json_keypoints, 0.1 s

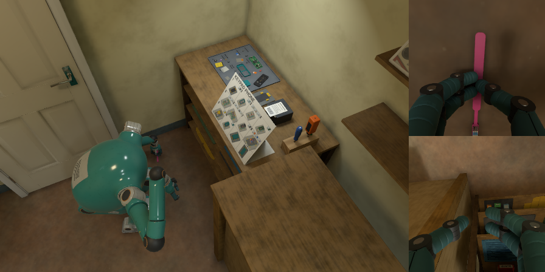R 391 -256 834, 26 1 -96, -23 97 -5, 22, tips 0 -20 145, 12 19 146, -12 19 147. L 189 515 24, -1 0 -100, -100 -2 1, 0, tips 0 7 145, 12 -7 146, -12 -6 147. Base. Camera 502 -942 2275, 4 58 -82, 99 -11 -3
{"right": {"points": [359.9, -258.2, 949.4, 396.3, -276.9, 834.7, 386.5, -236.1, 832.6], "thumb": [0.0, -20.0, 145.4], "index": [11.5, 19.3, 146.1], "middle": [-11.5, 19.0, 146.5]}, "left": {"points": [189.9, 514.2, 144.4, 178.8, 514.3, 24.5, 198.8, 514.8, 24.3], "thumb": [0.0, 6.8, 145.1], "index": [11.5, -6.7, 146.3], "middle": [-11.5, -6.4, 146.7]}, "base": [0.0, 0.0, 0.000]}

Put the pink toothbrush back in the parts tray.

{"right": {"points": [359.8, -258.2, 949.5, 396.2, -277.0, 834.8, 386.4, -236.0, 832.7], "thumb": [0.0, -19.6, 145.5], "index": [11.5, 18.7, 146.3], "middle": [-11.5, 19.2, 146.6]}, "left": {"points": [190.0, 514.2, 150.4, 178.8, 514.3, 30.5, 198.8, 514.8, 30.3], "thumb": [0.0, -0.1, 141.9], "index": [11.5, -1.9, 144.7], "middle": [-11.5, -0.6, 144.4]}, "base": [0.0, 0.1, 0.000]}
